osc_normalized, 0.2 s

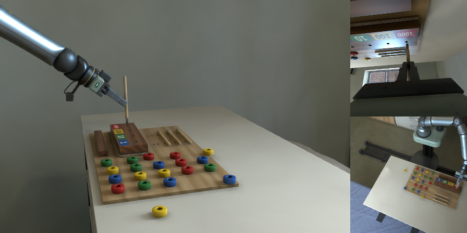R 517 522 121, 77 -1 -64, 1 100 0, 9. Base. Camera 352 -701 371, 26 93 -24, 96 -27 -2

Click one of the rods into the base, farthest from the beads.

[-0.003, -0.004, -0.018, 0.000, 0.000, 0.000, 1.00, 0.000, 0.000, 0.000]
